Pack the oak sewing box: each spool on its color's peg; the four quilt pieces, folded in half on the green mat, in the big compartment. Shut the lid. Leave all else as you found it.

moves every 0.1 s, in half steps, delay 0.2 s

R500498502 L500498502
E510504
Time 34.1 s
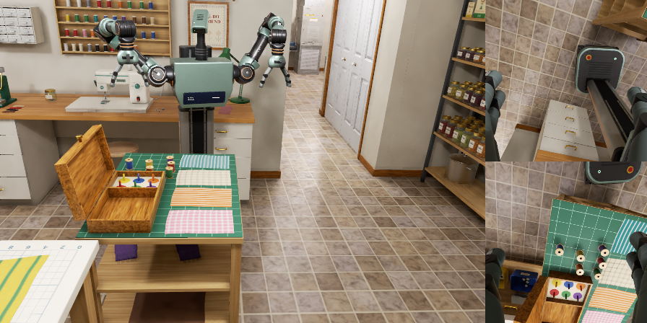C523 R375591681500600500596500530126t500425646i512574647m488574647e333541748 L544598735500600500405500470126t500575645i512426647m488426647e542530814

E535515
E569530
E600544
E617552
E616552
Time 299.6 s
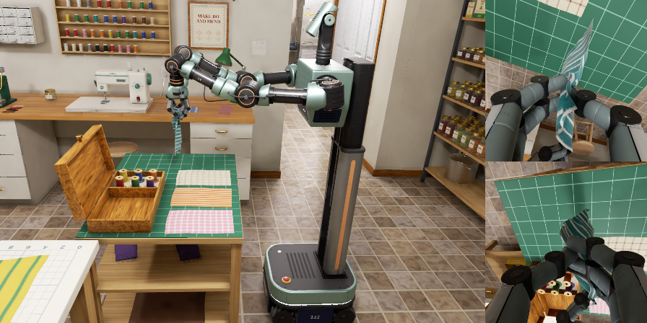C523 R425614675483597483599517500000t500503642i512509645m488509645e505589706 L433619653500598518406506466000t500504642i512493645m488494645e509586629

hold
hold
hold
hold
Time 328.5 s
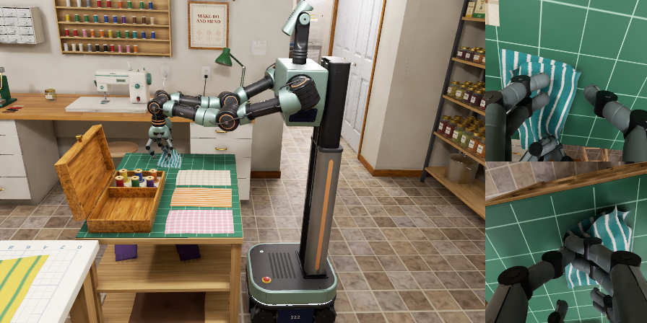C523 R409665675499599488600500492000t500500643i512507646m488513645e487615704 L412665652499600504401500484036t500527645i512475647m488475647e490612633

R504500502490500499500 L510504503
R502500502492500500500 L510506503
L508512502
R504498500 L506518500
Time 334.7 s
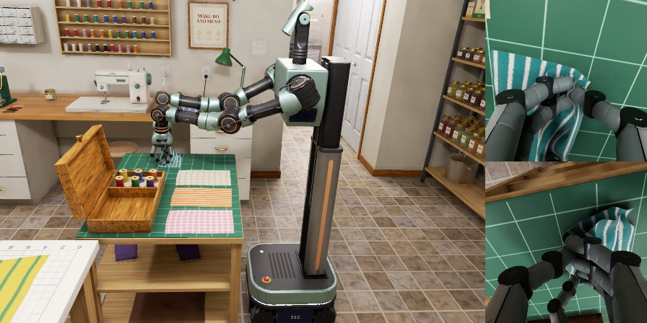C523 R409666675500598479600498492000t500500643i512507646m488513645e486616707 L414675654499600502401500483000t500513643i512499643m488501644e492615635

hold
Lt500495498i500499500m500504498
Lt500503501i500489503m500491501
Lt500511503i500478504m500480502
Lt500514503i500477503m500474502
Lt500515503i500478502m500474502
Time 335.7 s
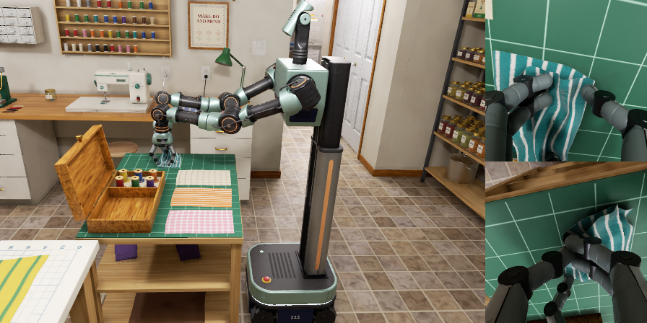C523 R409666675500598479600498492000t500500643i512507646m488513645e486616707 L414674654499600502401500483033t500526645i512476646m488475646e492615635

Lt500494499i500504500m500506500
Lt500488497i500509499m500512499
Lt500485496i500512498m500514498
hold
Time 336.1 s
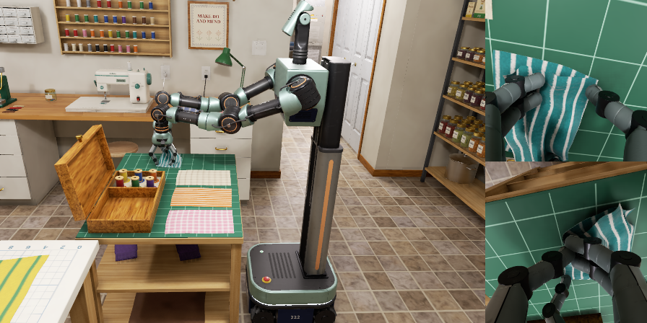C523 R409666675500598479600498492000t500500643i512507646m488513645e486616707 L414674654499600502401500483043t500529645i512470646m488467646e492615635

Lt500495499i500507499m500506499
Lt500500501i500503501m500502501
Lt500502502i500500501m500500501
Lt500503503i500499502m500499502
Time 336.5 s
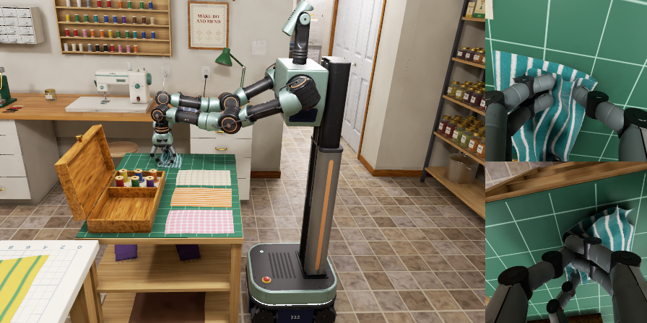C523 R409666675500598479600498492000t500500643i512507646m488513645e486616707 L414675654500600502401500483018t500515642i512481644m488480644e492615635

Lt500503502
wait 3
L504502498t500502501
L504498496i500498501
L504492494502500500500
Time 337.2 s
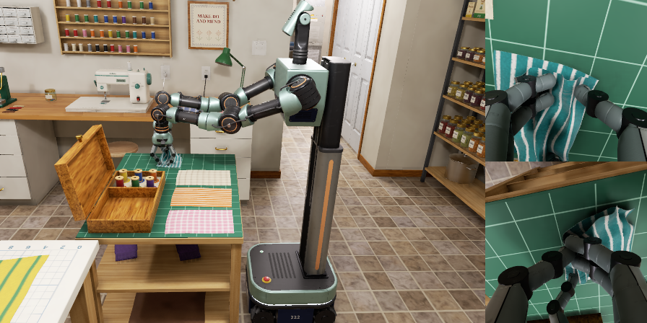C523 R409666675500598479600498492000t500500643i512507646m488513645e486616707 L414674654500600502401500483020t500517644i512481645m488480646e492615635

L504484494504500500500i500499501
R504496500 L504476492506500500500
R506494500 L504472492506500500500t500506500i500497500m500497500
R506492500 L504472492506500500500t500508500i500494500m500495500
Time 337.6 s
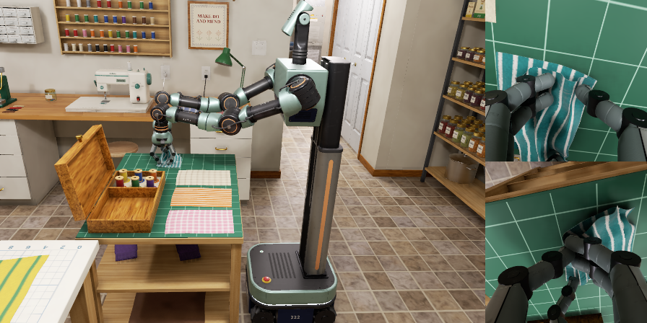C523 R409666675500598479600498492000t500500643i512507646m488513645e486616707 L414672653500600504401500483022t500519645i512480646m488479646e493617634

R504492500 L504474492508500498500
R504490500 L503474490508500498500
R504486500 L503474490508500500500
R506482500 L503474490508500500500
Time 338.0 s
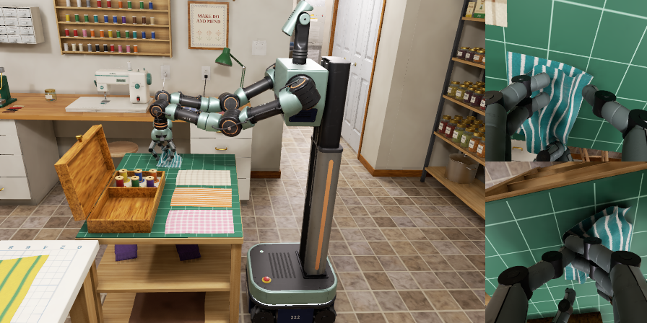C523 R409665675500598479600498492000t500500643i512507646m488513645e487616707 L414667651500600509401502483034t500526645i512475647m488475646e493618632

R506478498502500498500 L503474490510498499500
R506476498 L503474488510498499500
R506474498502500498500 L503476486510498499500
R506472500502500496500 L503476486510500499500
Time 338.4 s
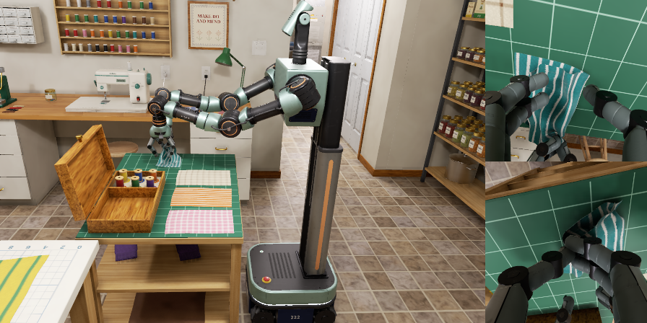C523 R410661675501598480600498492000t500500643i512507646m488513645e486616707 L414662649501599516402503483036t500527645i512474647m488474646e492618630

R506470500 L503476488512500499500
R508468500502500498500 L503478488512498499500
R508468498502500498500 L505478488510498499500
R506468498502500498500 L503478490508500498500
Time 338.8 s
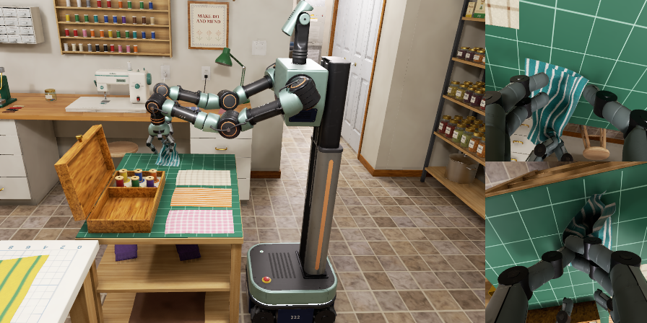C523 R411656675503598481600496492000t500500643i512507646m488513645e485613706 L414657647501597524402506482036t500527645i512474647m488474646e491618626

R506474500 L503482490508500498500
R506480500500500498500 L502486492506500498500
R506486500 L504492496504500500500
hold
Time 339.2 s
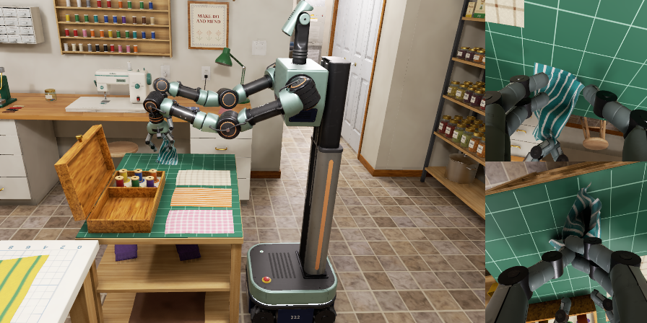C523 R411650674504598482600495492000t500500643i512507646m488513645e484610705 L414653645502595530402508482036t500527645i512474647m488474646e490617622

hold
hold
hold
hold
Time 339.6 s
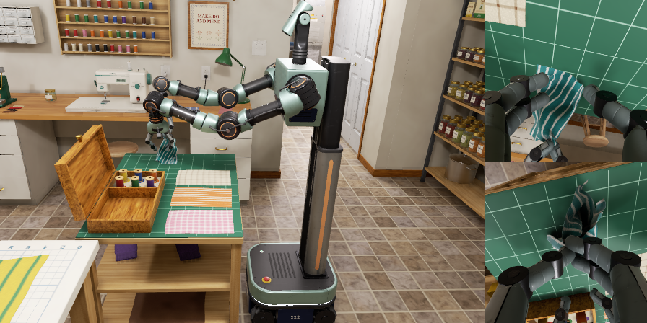C523 R411649674504598482599494492000t500500643i512507646m488513645e484610705 L414653644502595531402508482036t500527645i512474647m488474646e490617622

L502498500
L500498500
hold
hold
hold
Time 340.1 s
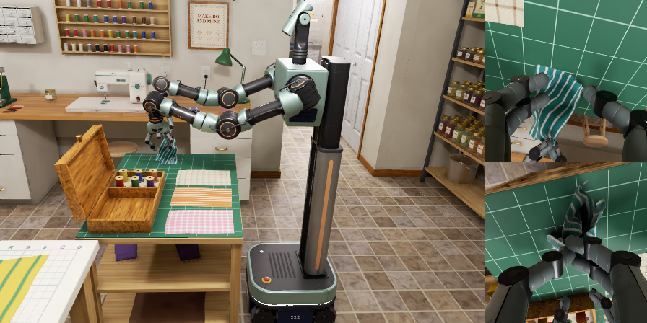C523 R411649674504598482599494492000t500500643i512507646m488513645e484610705 L414653644502595531402508482036t500527645i512474647m488474646e490617622

R502494502 L504496500
R502490500502500500500 L504494500
R502482500 L502490500502498500500
R502476498502500502500 L502484498504498502500
R502468498502500502500 L502480496506498502500
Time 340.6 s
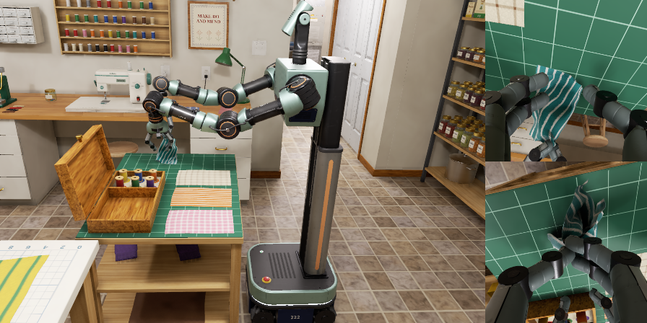C523 R411648674504598483599494492000t500500643i512507646m488513645e484609705 L414653644502595531402508482036t500527645i512474647m488474646e490617622

R502464498504500502500 L502480496506500502500
R500464500 L502478496506500502500
R500464498502500502500 L502476496506498502500
R500464500502500502500 L502478496506498502500
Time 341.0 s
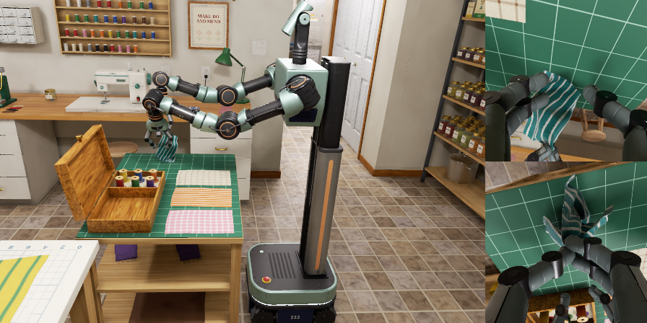C523 R411643674503599485600495492000t500500643i512507646m488513645e483606704 L413649644501594534402507482036t500527645i512474647m488474646e490617620

R500466498504500500500 L502480496506498502500
R500464498504500500500 L502478496504498504500
R500464498502500502500 L500478498504500504500
R502464500502500502500 L502478498506500502500
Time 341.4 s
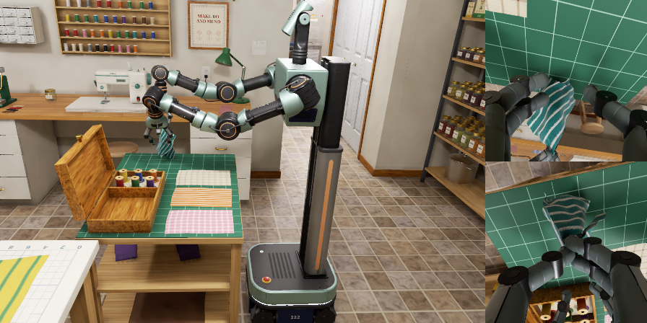C523 R410636674503599487600496491000t500500643i512507646m488513645e482601704 L413645643499592538402507481036t500527645i512474647m488474646e490617618

R502464500502500502500 L502478496506498502500
R502468500504500502500 L502480496506498502500
R500472500 L502484498
R502482500 L502486498502500502500
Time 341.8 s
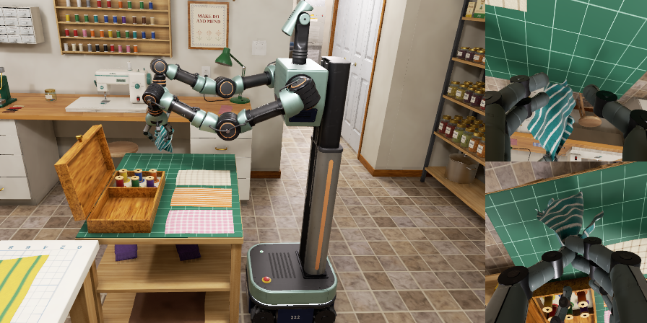C523 R409628673501599488600498491000t500500643i512507646m488513645e481596703 L413641642496591541402505480036t500527645i512474647m488474646e490617617

R502486502 L502490500502500502500
hold
hold
hold
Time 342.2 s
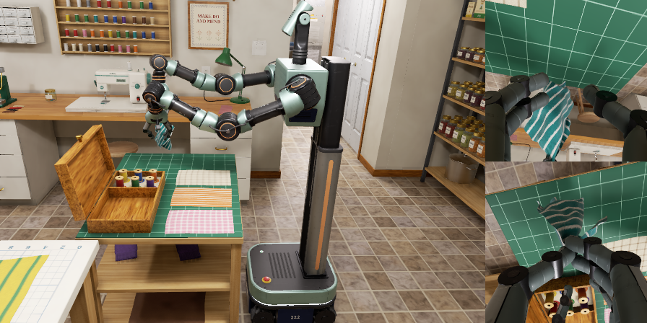C523 R409624673501599490600498491000t500500643i512507646m488513645e480592703 L413638642495590543402504480036t500527645i512474647m488474646e489617616

hold
hold
hold
hold
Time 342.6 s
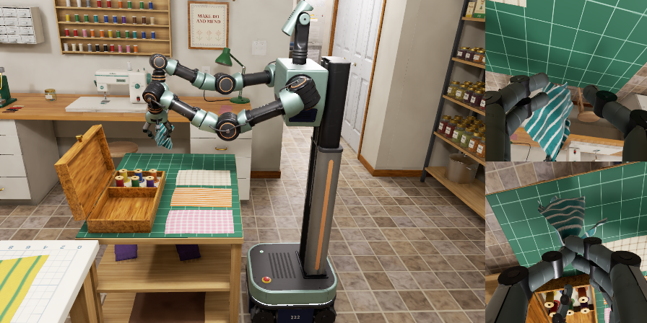C523 R409624673501599490600498491000t500500643i512507646m488513645e480592703 L413638642495590544402504480036t500527645i512474647m488474646e489617616

R506498502
hold
hold
hold
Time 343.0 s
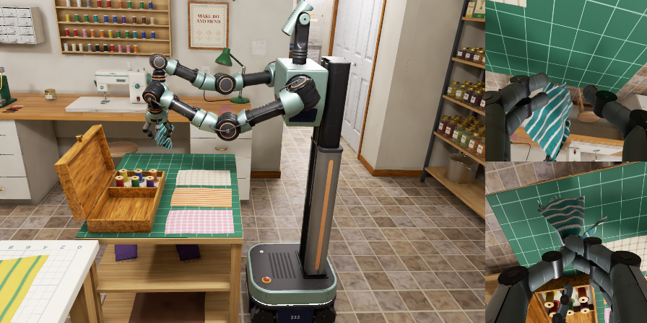C523 R409624673501599490600498491000t500500643i512507646m488513645e480592703 L413638642495590544402504480036t500527645i512474647m488474646e489617616

hold
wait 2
R504498498 L502496498
R506498494496498500500 L502496494498500502500
R507498486492498500500 L503494488498498506500
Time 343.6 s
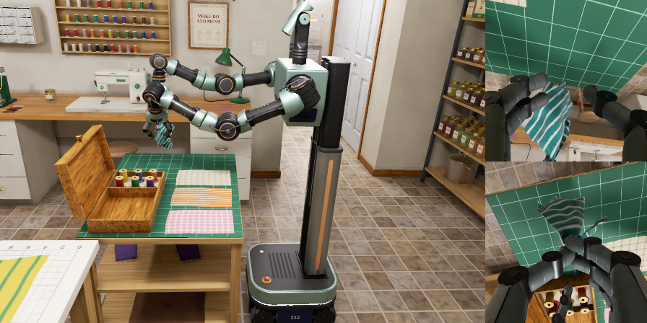C523 R409624673501599490600498491000t500500643i512507646m488513645e480592703 L413638642495590544402504480036t500527645i512474647m488474646e489617616

R507500480490500499500 L503490482495498510500
R509500475488502499500 L503488478495500512500
R512498471486500497500 L501488476495500514500
R510498469484500497500 L502488474493498514500
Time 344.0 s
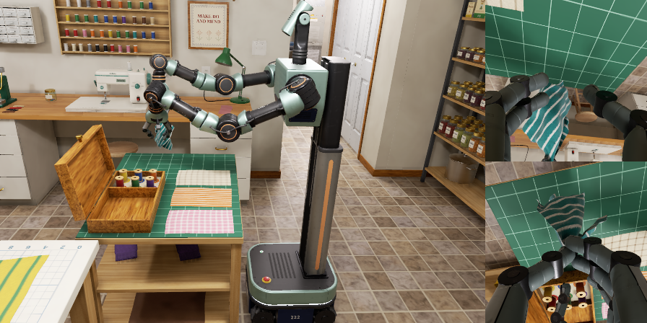C523 R409624670501599485600498492000t500500643i512507646m488513645e480593703 L412637639491590542402500479036t500527645i512474647m488474646e490618615

R510498469484500499500 L502488474493498514500
R510500471484500499500 L502488474493500512500
R510498469484500497500 L502488474493500512500
R510498469484500497500 L502486474495498514500
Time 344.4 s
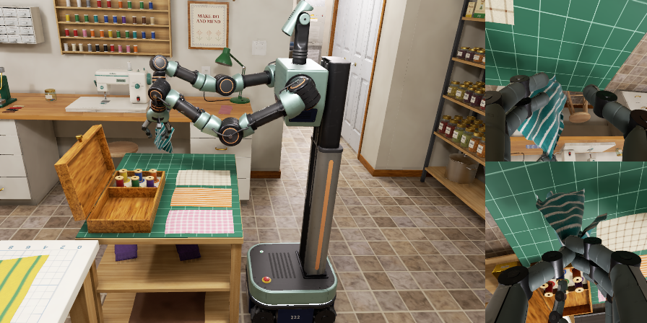C523 R411624663503597475600495492000t500501643i512507646m488513645e481594702 L412635634482591538403490478036t500527645i512474647m488474646e492622613

R510498469484500499500 L502486474495498514500
R512500471484500499500 L502488474493500514500
R510500471484500497500 L501488476493500514500
R508500472484500497500 L501490478495498512500
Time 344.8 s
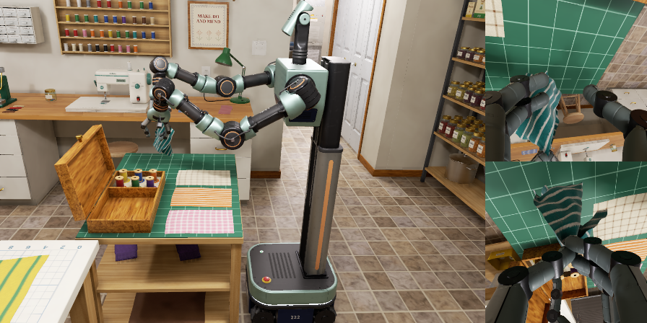C523 R412624656504593464599493493000t500501643i512507646m488513645e481595702 L412633628473590534405480478036t500527645i512474647m488474646e494624611

R507498478486500499500 L501490480495498510500
R507498484490500499500 L503494486496500508500
R507498490 L502494494
R506498496498500500500 L502496498
